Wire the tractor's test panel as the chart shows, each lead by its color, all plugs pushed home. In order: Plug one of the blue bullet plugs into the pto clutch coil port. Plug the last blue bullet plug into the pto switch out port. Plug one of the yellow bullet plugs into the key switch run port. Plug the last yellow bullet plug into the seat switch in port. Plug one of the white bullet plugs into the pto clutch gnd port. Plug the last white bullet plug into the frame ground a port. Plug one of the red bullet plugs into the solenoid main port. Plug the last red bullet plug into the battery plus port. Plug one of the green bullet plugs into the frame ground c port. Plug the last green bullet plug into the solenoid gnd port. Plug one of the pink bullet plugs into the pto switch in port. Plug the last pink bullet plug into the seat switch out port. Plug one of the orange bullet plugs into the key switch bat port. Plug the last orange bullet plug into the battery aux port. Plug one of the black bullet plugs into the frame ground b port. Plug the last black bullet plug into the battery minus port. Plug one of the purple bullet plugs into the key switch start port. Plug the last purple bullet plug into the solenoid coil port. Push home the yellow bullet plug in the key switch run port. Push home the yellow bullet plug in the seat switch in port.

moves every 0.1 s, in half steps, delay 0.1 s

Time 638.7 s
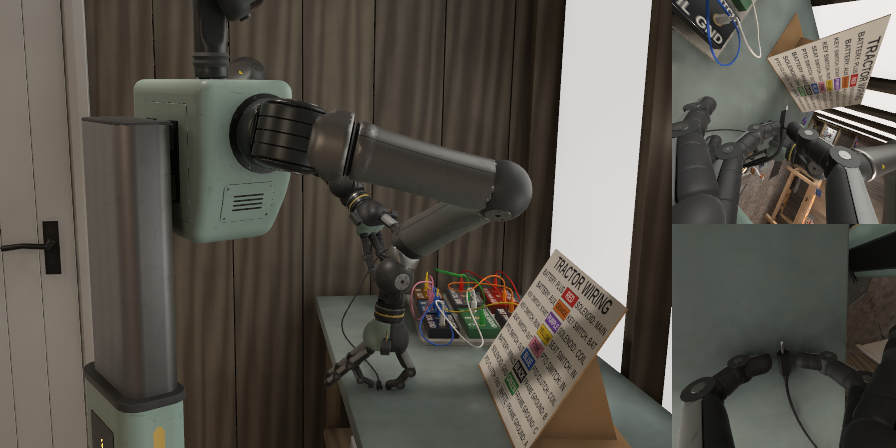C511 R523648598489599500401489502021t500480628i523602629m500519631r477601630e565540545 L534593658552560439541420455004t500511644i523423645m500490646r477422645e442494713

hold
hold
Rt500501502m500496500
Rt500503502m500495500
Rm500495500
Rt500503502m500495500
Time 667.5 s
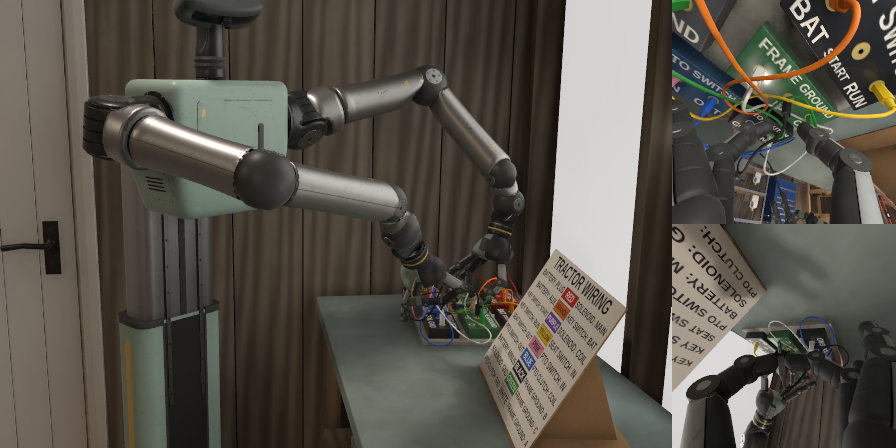C511 R556611625543577547411527537005t500485628i523582643m500508631r477583643e469536544 L587620684470594485556504417023t500522645i523401632m500481647r477398629e553495710

L497462495503570483500i500496496
L497470495502576486500
L496472498505576489500
L496474498506576491500
L495474496507576495500e500472444
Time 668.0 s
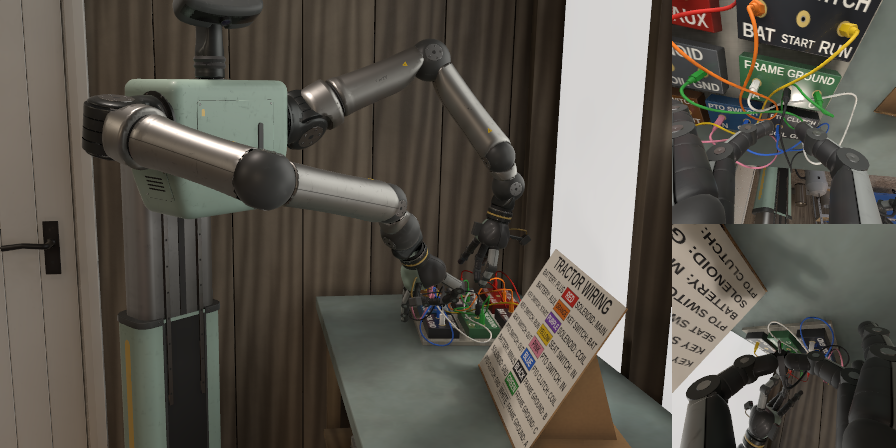C511 R556611625543577547411527537005t500485628i523582643m500508631r477583643e469536544 L587613684477597505496504400022t500521645i523401632m500481647r477398629e553481694

L495476496509576499500e501488470
L498476497508576501500e501496484
L496486498511576505500e506508484
L496506498512574506500e513518466
L496524498512572511500e521528454
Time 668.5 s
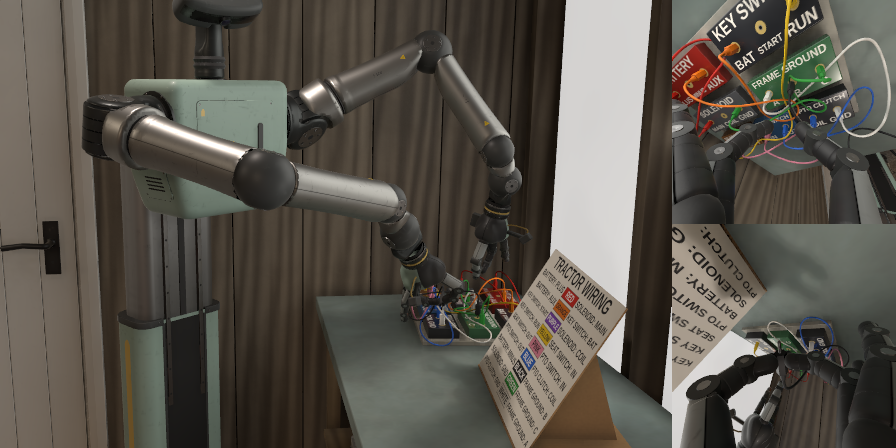C511 R556611625543577547411527537005t500485628i523582643m500508631r477583643e469536544 L587611684487595528427510433022t500521645i523401632m500481647r477398629e553480688

L497538495514568512500e523534438
L498546497511552509500
L496550498505526504500
L496538501
L497518502
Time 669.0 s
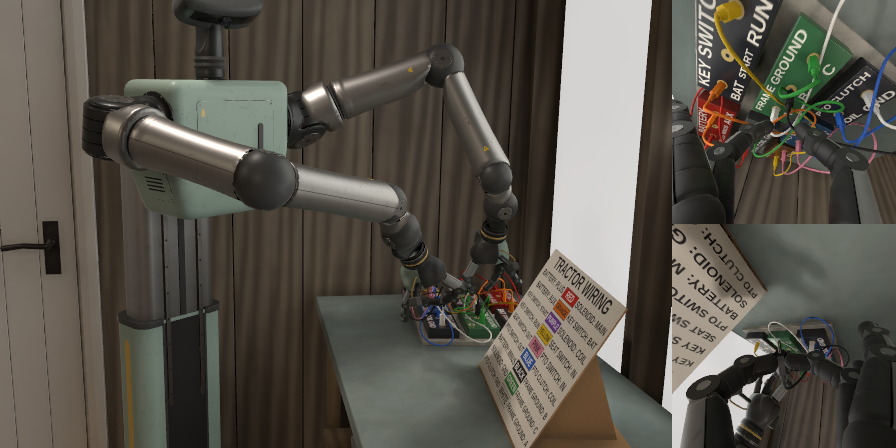C511 R556611625543577547411527537005t500485628i523582643m500508631r477583643e469536544 L587622683491592537409508458022t500521645i523401632m500481647r477398629e558489677

hold
hold
R496498498
hold
hold
